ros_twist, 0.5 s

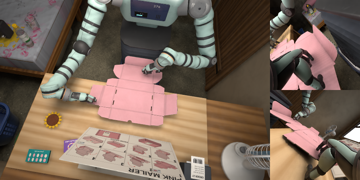R 574 -238 775, 1 42 -91, 1 91 42, 34, tips 13 8 92, 13 71 93, 5 37 62. L 328 70 742, -3 21 -98, -16 96 21, 34, tips 13 -8 92, 13 -71 93, 5 -37 62. Base. Camera 820 -4 1600, -39 -1 -92, -14 99 5

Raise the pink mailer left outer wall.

right_twist: {linear: {x: 0.001, y: 0.052, z: -0.002}, angular: {x: 0.00, y: 0.00, z: 0.00}}
right_gripper: {position: 0.034}
right_thumb: {thumb_x: 0.000, thumb_y: 0.000, thumb_z: 0.000}
right_index: {index_x: 0.000, index_y: 0.000, index_z: 0.000}
right_middle: {middle_x: 0.000, middle_y: 0.000, middle_z: 0.000}
left_twist: {linear: {x: 0.000, y: 0.000, z: 0.000}, angular: {x: 0.00, y: 0.00, z: 0.00}}
left_gripper: {position: 0.034}
left_thumb: {thumb_x: 0.000, thumb_y: 0.000, thumb_z: 0.000}
left_index: {index_x: 0.000, index_y: 0.000, index_z: 0.000}
left_middle: {middle_x: 0.000, middle_y: 0.000, middle_z: 0.000}
cmd_vel: {linear: {x: 0.000, y: 0.000}, angular: {z: 0.000}}
